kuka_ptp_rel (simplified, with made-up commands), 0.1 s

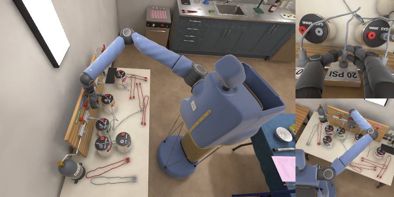R joints 109 48 -128 89 -67 14 57, 814 -457 289, -3 1 -100, 29 96 0, 9, tips 0 -17 175, 15 12 178, -15 17 177. Torso joints 817. Base. Camera 657 349 1460, -21 -53 -82, -95 29 6

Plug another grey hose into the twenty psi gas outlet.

PTP_REL {A1 -0.06, A2 -0.08, A3 0.01, A4 -0.24, A5 0.01, A6 0.08, A7 -0.13}
GRIP(0.0)
